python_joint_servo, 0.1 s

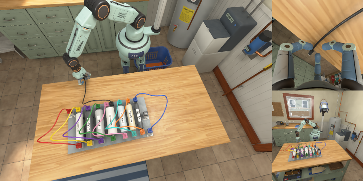R joints 57 46 90 8 42 11, 295 -470 31, 0 1 -100, 28 -96 -1, 28, tips 0 -22 133, 19 11 132, -18 11 133. Torso joints 304. Base. Camera 884 -197 937, -42 12 -90, 19 98 4
arm.servo_j([0.988, 0.805, 1.564, 0.132, 0.728, 0.199])
arm.gripper.move(0.028)
arm.move_thumb(0.000, -0.022, 0.133)
arm.move_index(0.019, 0.011, 0.132)
arm.move_middle(-0.018, 0.011, 0.133)
torso.move(0.304)
base.move(0.000, 0.000, 0.000)

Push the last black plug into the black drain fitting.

arm.servo_j([0.987, 0.823, 1.562, 0.134, 0.711, 0.241])
arm.gripper.move(0.020)
arm.move_thumb(0.000, -0.019, 0.131)
arm.move_index(0.016, 0.009, 0.131)
arm.move_middle(-0.016, 0.009, 0.131)
